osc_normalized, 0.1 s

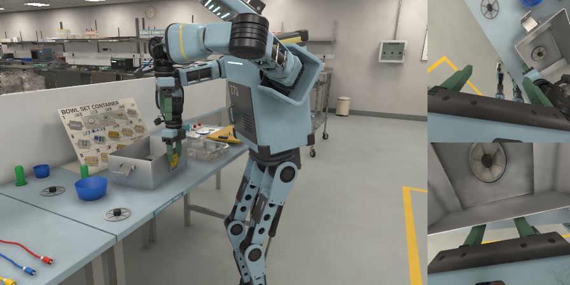R 380 53 94, -1 -1 -100, -61 -79 1, 59. L 432 218 304, 0 0 -100, 0 -100 0, 110. Base. Camera 577 1258 510, -28 -92 -28, -96 29 1

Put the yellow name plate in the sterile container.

[-0.004, -0.001, -0.031, 0.005, -0.006, 0.001, 0.10, 0.000, 0.000, 0.000, 0.000, 0.000, 0.000, -1.00, 0.000, 0.000, 0.000]
